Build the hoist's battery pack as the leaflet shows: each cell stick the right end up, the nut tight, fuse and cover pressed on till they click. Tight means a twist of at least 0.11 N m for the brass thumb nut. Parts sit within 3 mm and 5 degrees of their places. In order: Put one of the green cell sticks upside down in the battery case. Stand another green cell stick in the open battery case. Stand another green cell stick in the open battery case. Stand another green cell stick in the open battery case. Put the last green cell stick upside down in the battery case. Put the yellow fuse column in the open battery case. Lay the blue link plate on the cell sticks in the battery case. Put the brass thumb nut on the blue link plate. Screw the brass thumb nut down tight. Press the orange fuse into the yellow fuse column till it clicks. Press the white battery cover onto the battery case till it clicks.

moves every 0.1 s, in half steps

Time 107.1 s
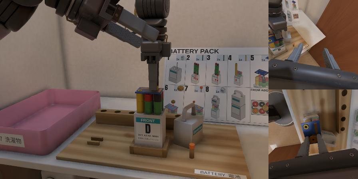C516 R511545410500600500534500594023e560442394 L506509364583550522538478410060e395520367

R500500500500628500500e505514496
R499500498500628500500
R499500498500628500500
R500500500500626500500e505510496
R500500500500626500500
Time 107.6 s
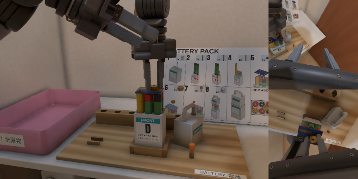C516 R512545410500600500599500511023e561446392 L506509364583550522538478410060e395520367

R499500498500626500500
R499498498500628500500
R500498500500626500500e505510496
R500498500500628500500
R499498498500628500500
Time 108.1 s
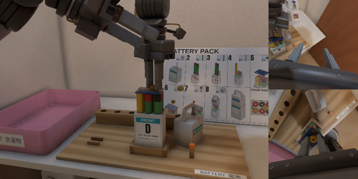C516 R512545410500600500554500416023e562449391 L506509364583550522538478410060e395520367

R499498498500628500500e503508496
R500498500500628500500
R500498500500628500500
R499498498500626500500e502498499
R499498498500626500500e499490503
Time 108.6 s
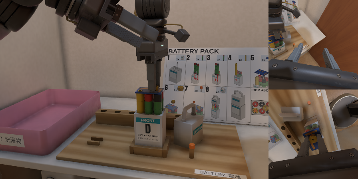C516 R512545410500600500447500415023e563451390 L506509364583550522538478410060e395520367

R500498500500626500500
R500498500500628500500e503508496
R500498500500600500500
R499498498500554500500
hold
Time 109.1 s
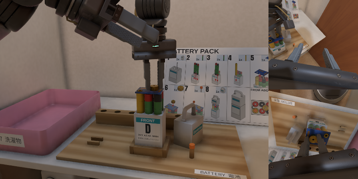C516 R512545410500600500401500488023e563452390 L506509364583550522538478410060e395520367

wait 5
R499496498
hold
hold
R499496498500500500510
R499496498500500500509
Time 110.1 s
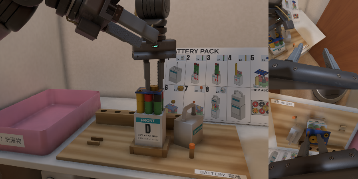C516 R511545410500600500401500489029e563452390 L506509364583550522538478410060e395520367

hold
hold
R500502500500474500500
R500502500500426500500
R500500500500388500500e496484506
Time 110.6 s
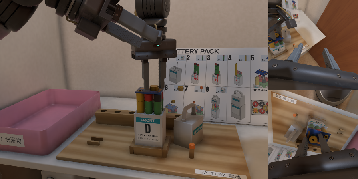C516 R512545410500600500406500467032e563452390 L506509364583550522538478410060e395520367

R498500501500376500500
R500500500500374500500
R500500500500372500500
R500500500500372500500e496482506
R499500498500372500500
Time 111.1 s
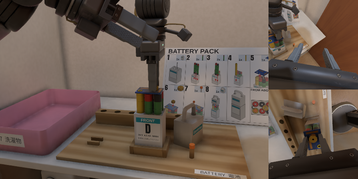C516 R511545410500600500488500401032e562448391 L506509364583550522538478410060e395520367

R500498500500374500500
R499498498500374500500
R500500500501374502500e494486505
R500500500501374502500
R500500500502372499500
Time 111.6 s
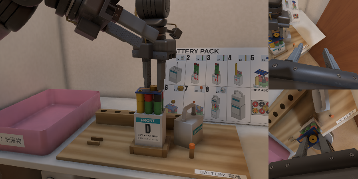C516 R511545410499600500583500445032e561445392 L506509364583550522538478410060e395520367

R500498500502372499500
R498500501500372500500e493480508
R498500501500374500500
R500500500500374500500
R502498499500374500500
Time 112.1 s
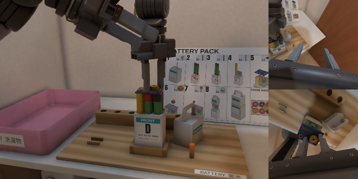C516 R511545410500600500586500551032e559441394 L506509364583550522538478410060e396521367

R500500500500372500500
R499500498500372500500
R500500500500374500500e502498499
R500498500500374500500
R500500500500374500500
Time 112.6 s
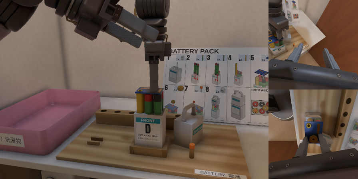C516 R511545410500600500492500600032e558440394 L506509364583550522538478410060e396521367

R500500500500372500500
R499500498500400500500
R500498500500448500500
R500500500500486500500
R500500500
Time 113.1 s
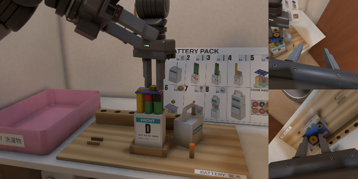C516 R511545410500600500431500572032e558438395 L506509364583550522538478410060e396521367

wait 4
R501500502
hold
hold
hold
R498500501500500500468
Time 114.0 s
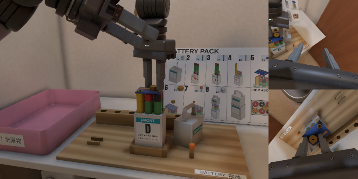C516 R512545410500600500431500573032e558438395 L506509364583550522538478410060e396521367

hold
hold
hold
hold
hold
R499500498500526500500
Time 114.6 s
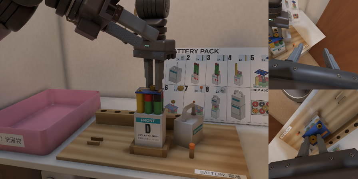C516 R512545410500600500431500573023e557438395 L506509364583550522538478410060e396521367

R499500498500574500500e505504497
R500500500500610500500
R500500500500626500500
R500500500500628500500
R500500500500628500500e506514495
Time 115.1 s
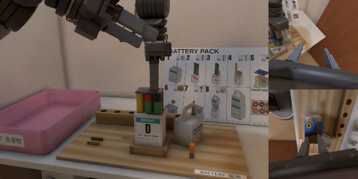C516 R512545410500600500512500599023e559441394 L506509364583550522538478410060e395520367

R498500501500628500500
R498500501500626500500
R498500501500626500500e505514496
R500500500500626500500
R500500500500628500500
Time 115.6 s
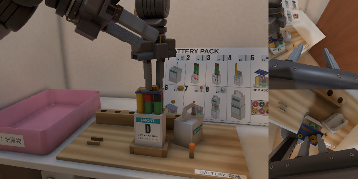C516 R512545410500600500594500533023e560445393 L506509364583550522538478410060e395520367

R500500500500628500500e505510496
R500500500500626500500
R500500500500626500500
R500500500500628500500
R500500500500628500500
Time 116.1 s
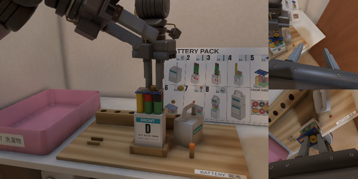C516 R511545410500600500571500430023e562448391 L506509364583550522538478410060e395520367

R500500500500628500500e505508496
R500500500500628500500
R500500500500628500500
R500500500500628500500
R500500500500628500500e503508496
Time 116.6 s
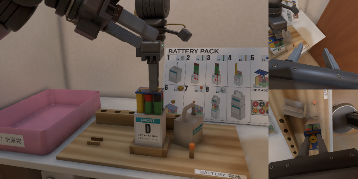C516 R511545410500600500469500405023e563452390 L506509364583550522538478410060e395520367

R500500500500630500500e499490503
R498500501500630500500
R498500501500628500500e500500500
R500500500500602500500
R499500498500554500500
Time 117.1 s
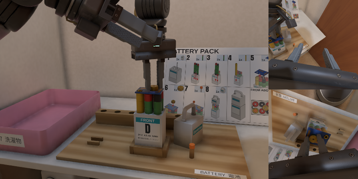C516 R511545411500600500402500480023e563451390 L506509364583550522538478410060e395520368

hold
R499500498500504500500
hold
R500500500500504500500
R500500500500510500500
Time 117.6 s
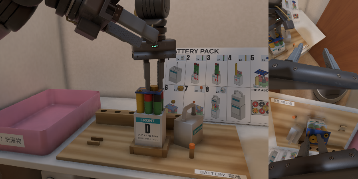C516 R511545410500600500401500488023e563452390 L506509364583550522538478410060e395520368

R499500498500516500500
R500500500500514500500
hold
hold
R500500500500502500510
hold
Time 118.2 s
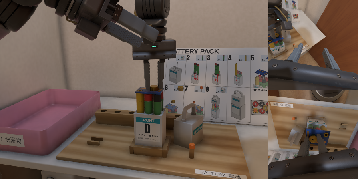C516 R511545410500600500400500495023e563452390 L506509364583550522538478410060e395520368

hold
hold
R500494500500500500500
R502474499500494500500
R505456497500484500500e509458500
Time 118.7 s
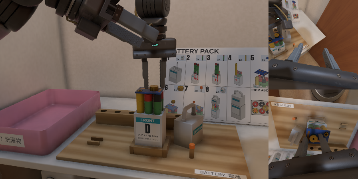C516 R512543410500600500400500494033e563451390 L506509364583550522538478410060e395520368

R512462492500464500500e513446499
R521480488500446500500
R525494486500434500500
R526498485500430500500
R528500485500430500500
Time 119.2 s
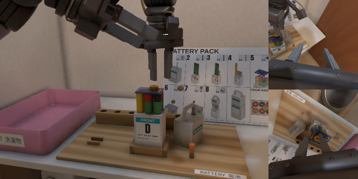C516 R517538408500600500413500450033e567443387 L506509364583550522538478410060e395520367

R526502485500428500500
R526502485500428500500e517488483
R526500485500428500500e517492481
R526500485500430500500e517492481
R526502485500428500500
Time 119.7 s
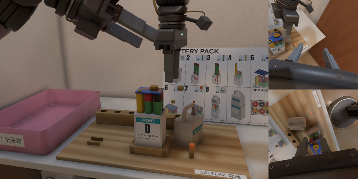C516 R523538404499600500459500409033e573442382 L506509364583550522538478410060e395520367

R526502485500430500500
R526500485500428500500
R526500485500428500500
R526502485502428499500
R526504485502428499500
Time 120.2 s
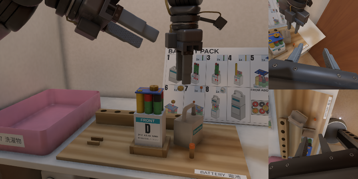C516 R530539400500600500521500402033e578441375 L506509364583550522538478410060e395520367

R526508485500430500500
R527524487500430500500
R524546489500434500500
R515578491500450500500
R505600496500470500500
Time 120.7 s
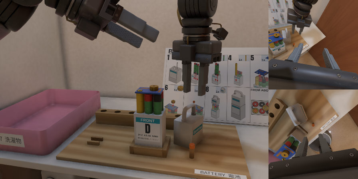C516 R536548397499600500570500429033e581446371 L506509364583550522538478410060e395520367

R502610499500482500500
R500604500502488499500
R498582501502492499500e479546512
R497556499502494499500
R498528501
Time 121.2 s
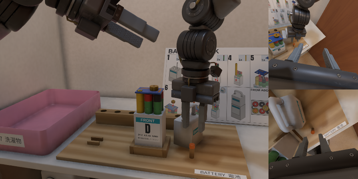C516 R536571397500600500578500437033e576460374 L506509364583550522538478410060e395520367

hold
hold
hold
R498524501
R496548502
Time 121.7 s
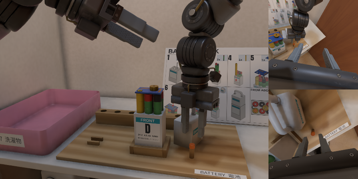C516 R536576397500600500578500438033e575462374 L506509364583550522538478410060e395520367

R498556501
R498546501
R498526501
hold
R500500500
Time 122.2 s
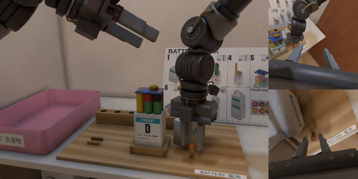C516 R536583397500600500578500438033e572468375 L506509364583550522538478410060e395520367

hold
hold
R500500500500500500467
hold
hold
hold
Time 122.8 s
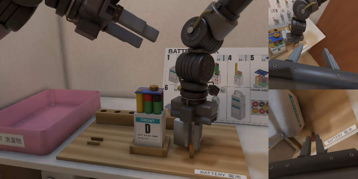C516 R536584397500600500578500438014e572468375 L506509364583550522538478410060e395520367

hold
hold
R500484500
R500460500
R498432501500502500500
R496408502500506500500e523440498
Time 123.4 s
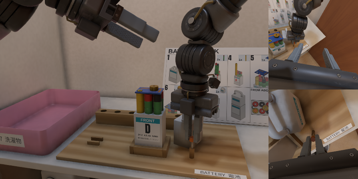C516 R536576397500600501578500437014e574464374 L506509364583550522538478410060e395520367

R494394501498510501500e523432498
R492390502498514501500e521432497
R492390502498516501500
R492392502497518499500
R490392502497518499500
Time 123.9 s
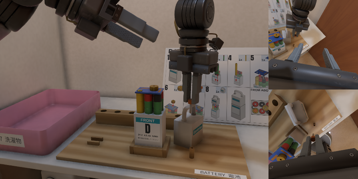C516 R534549398499600500570501428014e580447372 L506509364583550522538478410060e395520367

R487390506499518498500
R468404513500526500500
R439432522498540501500e465454547
R412462530498552501500
R398484537499558498500
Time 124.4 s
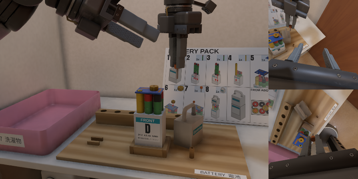C516 R523528402499600501546501411014e574435380 L506509363583550522538478410060e395520367

R398498537499556498500e407488585
R403502534500552500500e411484575
R426508526501542502500e432494552
R456522514501526502500
R482526504501512502500
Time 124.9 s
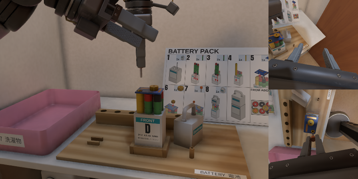C516 R502530410500600500508500400014e555434397 L505509364583550522538478410060e395520368

hold
R501504502
R499500503500500500500
hold
R497500499
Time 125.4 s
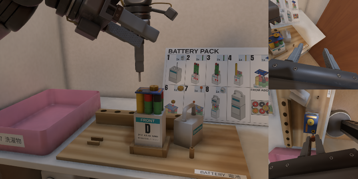C516 R502532410500600500507500400014e555436397 L506509364583550522538478410060e395520368

R500514500
R500528500
R500530500
R498526501
R498522501
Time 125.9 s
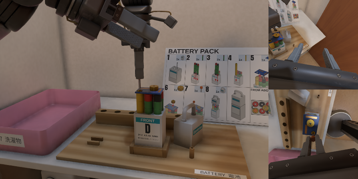C516 R502538410500600500507500400014e554440398 L506509364583550522538478410060e395520368

R497522499
R499522498
R500524500
R500526500
R500526500
